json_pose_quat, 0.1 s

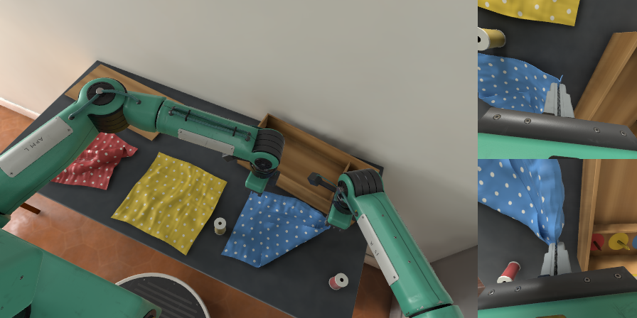R 517 -441 928, 0 0 -100, 100 -2 0, 2. L 525 -226 929, 0 0 -100, 100 -4 0, 2. Base. Camera 144 -285 1706, 49 16 -85, 38 -92 5
{"right": {"position": [0.517, -0.441, 0.928], "rotation": [0.000, 0.716, 0.698, 0.001], "gripper": 0.002}, "left": {"position": [0.525, -0.226, 0.929], "rotation": [0.001, 0.721, 0.693, 0.001], "gripper": 0.002}, "base": [0.000, 0.000, 0.000]}

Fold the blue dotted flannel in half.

{"right": {"position": [0.523, -0.442, 0.981], "rotation": [-0.003, 0.716, 0.698, -0.002], "gripper": 0.000}, "left": {"position": [0.531, -0.227, 0.982], "rotation": [-0.001, 0.721, 0.693, 0.001], "gripper": 0.000}, "base": [0.000, 0.000, -0.001]}
